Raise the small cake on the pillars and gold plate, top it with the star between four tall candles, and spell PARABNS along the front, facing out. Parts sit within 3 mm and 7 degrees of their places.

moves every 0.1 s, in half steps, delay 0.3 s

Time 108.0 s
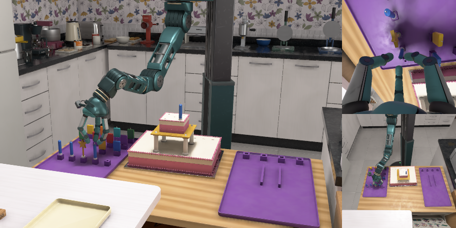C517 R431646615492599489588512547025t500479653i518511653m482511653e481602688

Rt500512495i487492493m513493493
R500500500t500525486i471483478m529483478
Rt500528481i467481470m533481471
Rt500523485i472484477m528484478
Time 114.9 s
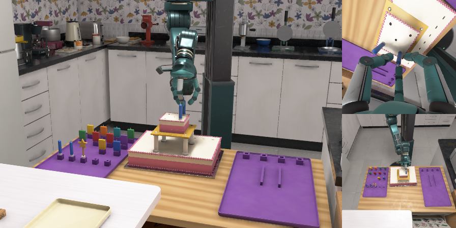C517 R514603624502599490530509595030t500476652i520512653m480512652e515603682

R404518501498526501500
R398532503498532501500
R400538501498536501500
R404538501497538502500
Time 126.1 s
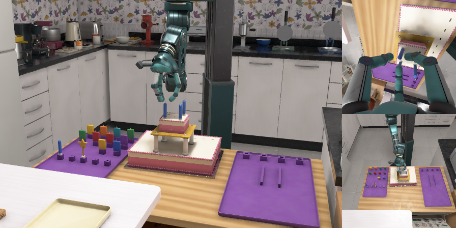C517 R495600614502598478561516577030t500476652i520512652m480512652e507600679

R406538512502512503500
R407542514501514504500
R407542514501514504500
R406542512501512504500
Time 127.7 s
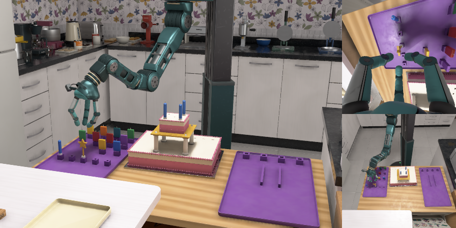C517 R415631624486598484583521552030t500476652i520512652m480512652e473601692

R449532506
R470524503
R486516501
R496510501
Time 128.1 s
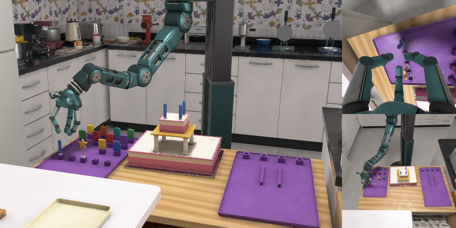C517 R399638625483597484586523547030t500476652i520512652m480512652e467597692

R500504500500502500500
R500500500
hold
R500500500
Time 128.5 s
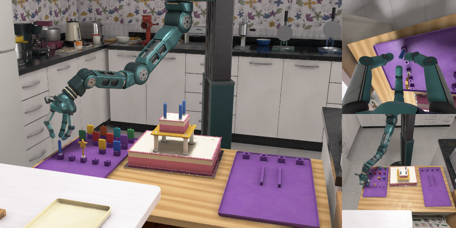C517 R395642626482597484585523547030t500476652i520512652m480512652e465595692

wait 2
R500522500t500505500i495497500m504498500
R500542500501498502500t500510500i491495500m509495500
R500538500t500503499i495497498m505497498
R500522500t500514493i481489489m519489489
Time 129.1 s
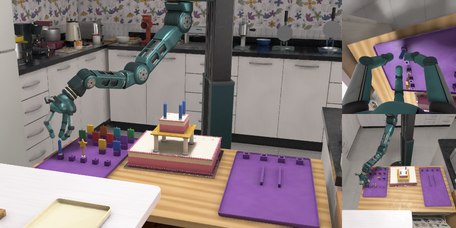C517 R395643626482597484586523546030t500477652i520512652m480512652e464595692

R500510500t500503500i497498500m502499500
Rt500497502i504502503m496502503
Rt500508495i489493493m511493493
Rt500521486i473485478m527484478
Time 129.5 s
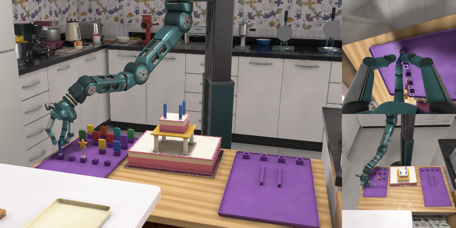C517 R395650626482597484585524547010t500485650i510506650m489506649e465595692

Rt500530480i465480467m535480468
R500496500t500528482i467481470m533481470
R500480500m533481471
R503462500
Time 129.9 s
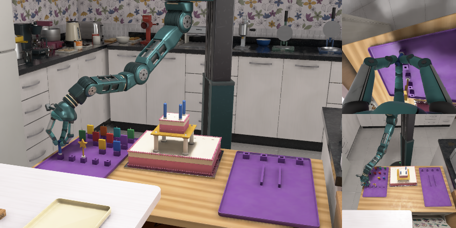C517 R395650626482597485585524547006t500487650i509505649m490506649e465595692

R520446500
R546438500500496500500
R571442501502490499500
R587450501503486498500
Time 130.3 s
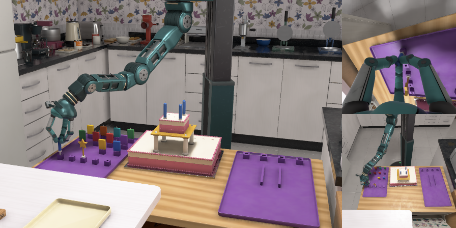C517 R395645626481597484585524547005t500488650i508505649m491505649e466596693

R597458501503482498500
R598462500504482499500
R598464500504482499500
R598464500503480498500
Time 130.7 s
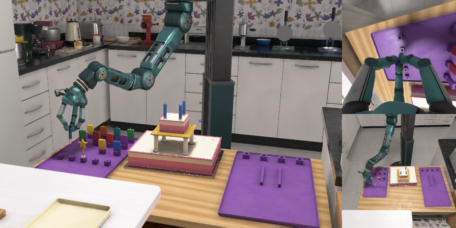C517 R411633626483597484581523553005t500488650i508505649m491505649e474604695

R600464501505480496500
R600464501505480496500
R598464500503480498500
R598464500503480498500
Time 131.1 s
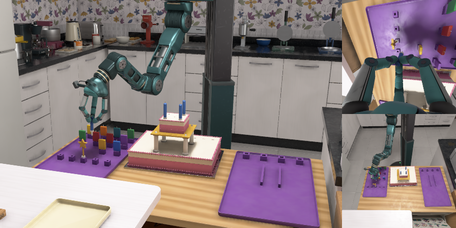C517 R430626626485597483574522563005t500488650i508505649m491505649e481608695

R598462500503480498500
R598462500502480496500
R598462500502480496500
R598462500503480498500
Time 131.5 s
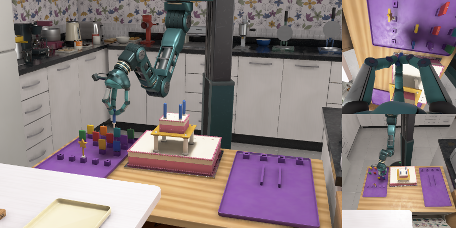C517 R451618627488598483564520574005t500488650i508505649m491505649e489610694

R598464500503482498500
R598464500502482496500
R594466501500484497500
R587470501502488499500
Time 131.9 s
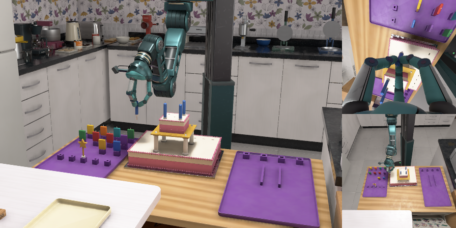C517 R475609627493598483551518584005t500488650i508505649m491505649e499608689

R571482501502494499500
R553494500
R530508500500498500500
R510516500
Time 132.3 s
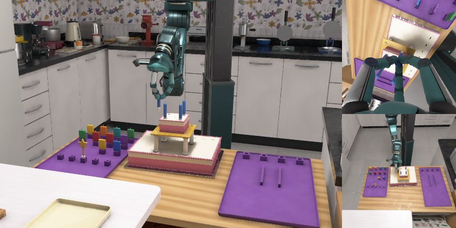C517 R495602627495599484543517589005t500488650i508505649m491505649e508605684

R500512500
hold
R498502501
hold
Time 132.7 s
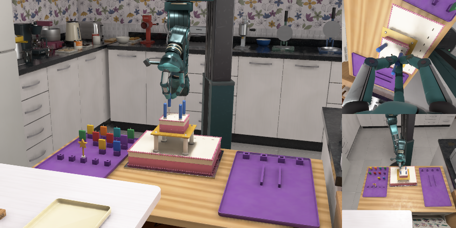C517 R501604627495599484542517589005t500488650i508505649m491505649e511607686

hold
Rt500528481i468481472m533481470
hold
hold
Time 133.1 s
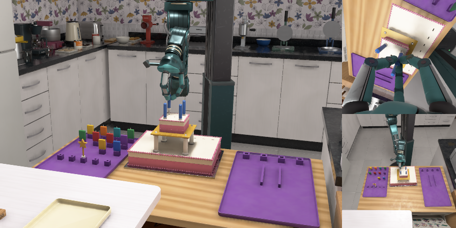C517 R501604627496599484542517589005t500488650i508505649m491505649e510607686

R500500500495500496500
R500500503492500496500
R500500503493500498500
R500504500i468481470
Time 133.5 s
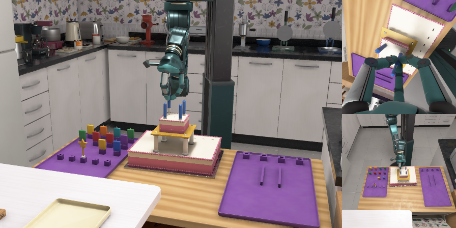C517 R501604627496599484542517589005t500488650i508505650m491505649e510607686

R500510500
R500514500
R500512500
hold
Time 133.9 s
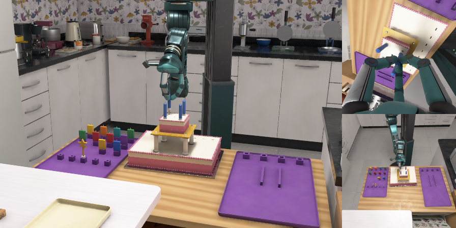C517 R501604627498598479542520588005t500488650i508505650m491505649e510609688

hold
hold
R500500497
R500492500
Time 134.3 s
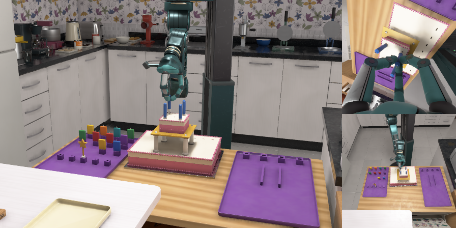C517 R501605628497598478542521588005t500488650i508505650m491505649e510609689

R500492500
R500494500
hold
hold
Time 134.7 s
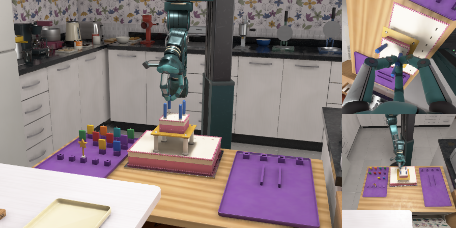C517 R501604627498598479542520589005t500488650i508505650m491505649e510608688

R500498500
hold
hold
hold
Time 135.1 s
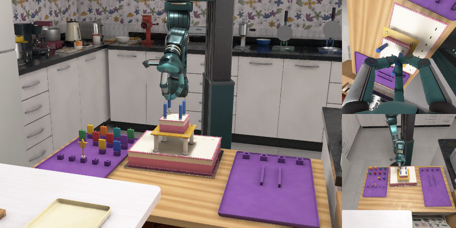C517 R501604628498598479542520589005t500488650i508505650m491505649e510608687

R500500500501500502500
R502504499504500502500
R502512499504500502500
R500516500
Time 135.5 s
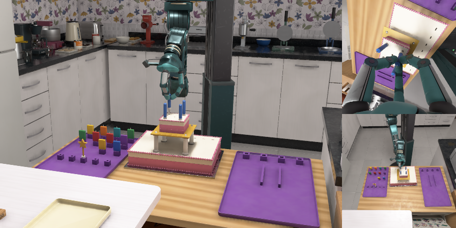C517 R501604627497598480542520589005t500488650i508505650m491505649e510608687

R500512503
hold
R500502500
hold
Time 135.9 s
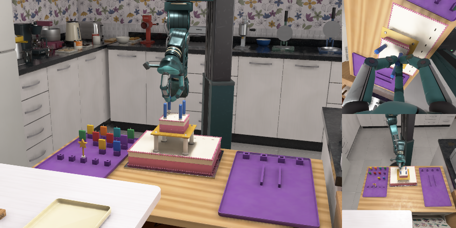C517 R501606627496598482542518589005t500488650i508505650m491505649e510609688

hold
hold
R500510500
R500518500
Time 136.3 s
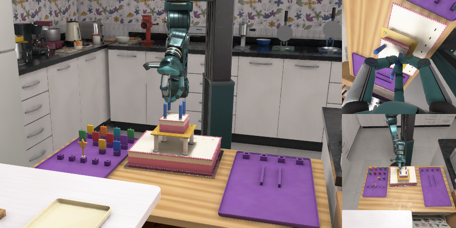C517 R501606627496598481542518589005t500488650i508505650m491505649e510609688

R500520500
R500516500
hold
hold
